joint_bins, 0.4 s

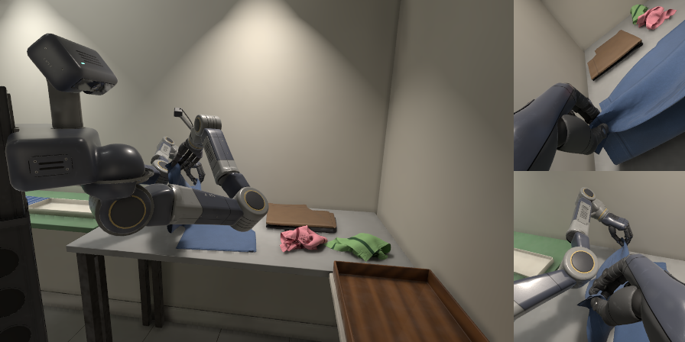R joints 3 80 -47 92 85 -79 50, 362 168 1068, -49 46 -74, 68 73 0, 0, tips 15 44 122, 23 58 126, 4 57 126, -12 50 122, -28 52 109. L joints 22 79 57 44 -5 -112 -87, 587 433 912, 13 -20 -97, -68 70 -24, 0, tips 18 -46 121, 16 -62 126, 4 -58 125, -12 -53 122, -28 -54 109. Torso joints 452. Base. Camera -60 -797 1259, 63 75 -21, 77 -64 2

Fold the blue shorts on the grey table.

140 113 126 128 128 127 109 0 128 128 128 128 128 128 128 128 128 128 128 128 128 128 128 117 122 125 136 127 139 130 0 128 128 128 128 128 128 128 128 128 128 128 128 128 128 128 128 128 128 128
